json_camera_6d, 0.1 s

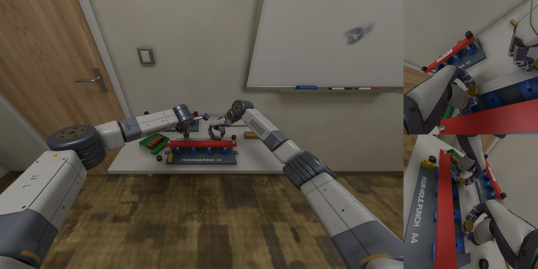R 79 14 747, 0 78 62, -84 -34 43, 26, tips 15 26 124, 24 67 125, 6 67 125, -10 40 66, -22 39 59. L -82 15 747, 0 78 62, 19 61 -77, 25, tips 15 -28 124, 23 -67 125, 6 -68 125, -10 -40 65, -21 -39 59. Base. Head 0 38. Camera 527, 0 -79 -62
{"right": {"position": [0.079, 0.014, 0.747], "rotation": [-0.545, 0.523, -0.655, -0.838, -0.337, 0.428], "gripper": 0.026, "thumb": [0.015, 0.026, 0.124], "index": [0.024, 0.067, 0.125], "middle": [0.006, 0.067, 0.125], "ring": [-0.010, 0.040, 0.066], "little": [-0.022, 0.039, 0.059]}, "left": {"position": [-0.082, 0.015, 0.747], "rotation": [0.981, -0.120, 0.152, 0.193, 0.608, -0.770], "gripper": 0.025, "thumb": [0.015, -0.028, 0.124], "index": [0.023, -0.067, 0.125], "middle": [0.006, -0.068, 0.125], "ring": [-0.010, -0.040, 0.065], "little": [-0.021, -0.039, 0.059]}, "base": [0.000, 0.000, 0.000], "head": [0.003, 0.666]}

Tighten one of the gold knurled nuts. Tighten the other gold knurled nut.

{"right": {"position": [0.078, 0.014, 0.747], "rotation": [-0.540, 0.524, -0.658, -0.842, -0.334, 0.424], "gripper": 0.005, "thumb": [0.017, 0.050, 0.116], "index": [0.023, 0.056, 0.122], "middle": [0.005, 0.056, 0.121], "ring": [-0.010, 0.040, 0.063], "little": [-0.021, 0.040, 0.056]}, "left": {"position": [-0.082, 0.016, 0.747], "rotation": [0.979, -0.124, 0.159, 0.202, 0.606, -0.770], "gripper": 0.021, "thumb": [0.015, -0.027, 0.124], "index": [0.024, -0.065, 0.125], "middle": [0.006, -0.064, 0.125], "ring": [-0.011, -0.040, 0.066], "little": [-0.022, -0.039, 0.060]}, "base": [0.000, 0.000, 0.000], "head": [0.002, 0.666]}
